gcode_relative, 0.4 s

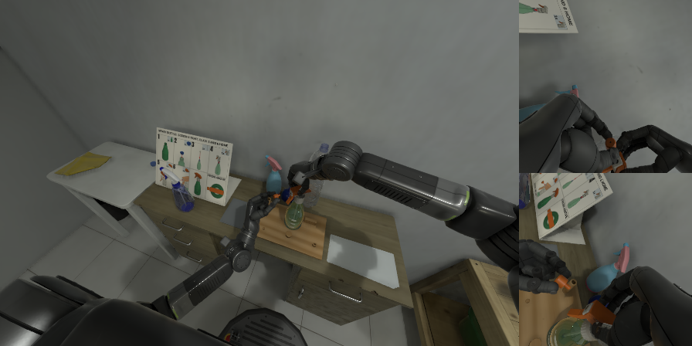R 486 20 241, 0 0 -100, 72 70 0, 17, tips 15 30 125, 22 63 125, 5 62 125, -13 60 121, -28 60 109. L 439 91 226, 53 -71 46, -78 -63 -7, 4, tips 16 -32 125, 16 -59 126, 7 -44 65, -10 -42 58, -22 -41 53. Base. Head 17 43. Camera 76 25 689, 69 22 -69, 30 -95 0

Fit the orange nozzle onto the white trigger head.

T1 G91 G1 X0.1 Y-0.4 Z0.0 A0.0 B0.0 C0.0 S2.1
T2 G91 G1 X9.9 Y-18.3 Z1.0 A-2.0 B-0.1 C-0.5 S0.0
T2 M100 (middle) 0.0 0.9 1.7
